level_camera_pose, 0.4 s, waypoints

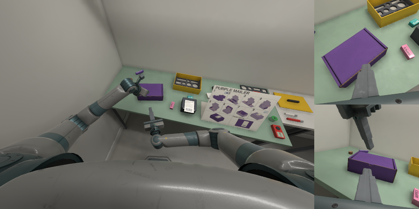R -49 693 401, -21 17 96, 98 -1 21, 0. L -74 645 528, 32 81 49, 84 -1 -54, 0. Base. Head 3 57. Camera 807, 0 84 54, 100 0 0
R488673350479517596598499521000 L482661382532581549584499446000 B500500500 E500500

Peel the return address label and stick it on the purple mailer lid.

R489674351480517597598500520000 L482662383532581549584499445000 B502498500
